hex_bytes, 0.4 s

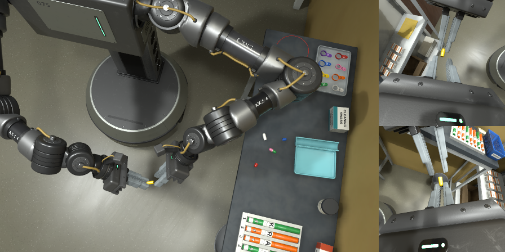R -137 1025 94, 77 58 -26, 8 -49 -87, 9. L -91 1013 106, -58 69 -44, -7 49 87, 22. Camera 1085, 0 97 26, 100 0 0

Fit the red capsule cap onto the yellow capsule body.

800800800800800800F0D5438325488A27A3591C62
